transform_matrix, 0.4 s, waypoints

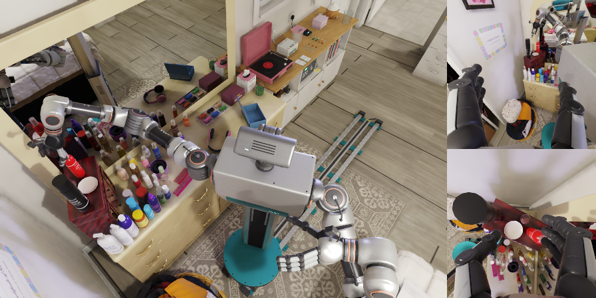R 211 -873 650, 31 -28 -91, -32 -93 18, 70, tips 0 -45 145, 23 43 147, 0 43 147, -23 43 147. L 329 125 805, 5 -97 -24, -98 1 -21, 126, tips 0 76 145, 23 -74 147, 0 -74 147, -23 -74 147. Base. Camera 637 65 1616, -56 -21 -80, -31 95 -4
right matrix: 0.894 -0.319 0.314 0.211 -0.234 -0.931 -0.282 -0.873 0.382 0.179 -0.907 0.650; gripper: 0.070; thumb: 0.000 -0.045 0.145; index: 0.023 0.043 0.147; middle: 0.000 0.043 0.147; ring: -0.023 0.043 0.147
left matrix: -0.201 -0.979 0.046 0.329 -0.247 0.005 -0.969 0.125 0.948 -0.206 -0.243 0.805; gripper: 0.126; thumb: 0.000 0.076 0.145; index: 0.023 -0.074 0.147; middle: 0.000 -0.074 0.147; ring: -0.023 -0.074 0.147
base: 0.000 0.000 0.000

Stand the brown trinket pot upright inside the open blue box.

right matrix: 0.937 -0.345 0.044 0.219 -0.316 -0.896 -0.311 -0.917 0.147 0.278 -0.949 0.600; thumb: 0.000 -0.045 0.144
left matrix: -0.201 -0.979 0.045 0.329 -0.247 0.006 -0.969 0.125 0.948 -0.206 -0.243 0.805
